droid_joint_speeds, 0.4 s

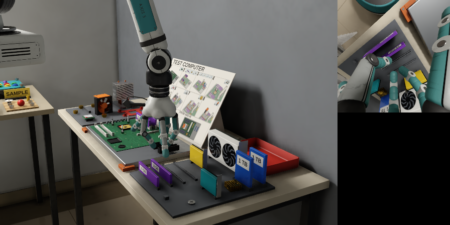R joints 35 51 112 3 17 -28, 437 -255 115, 1 1 -100, 99 -16 0, 23, tips 0 -20 147, 113 -36 129, 11 16 146, -11 16 147, -110 -36 132. Torso joints 862. Base. Camera -219 -1173 555, 58 76 -29, 80 -60 0

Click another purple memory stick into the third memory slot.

[0.09, 0.31, -0.20, 0.00, -0.11, -0.09, 0.86, 0.000, 0.000, 0.000, 0.000, 0.000, 0.000, 0.000, 0.000, 0.000, 0.000, 0.000, 0.000, 0.000, 0.000, 0.000, 0.001, 0.000, 0.000, 0.000]
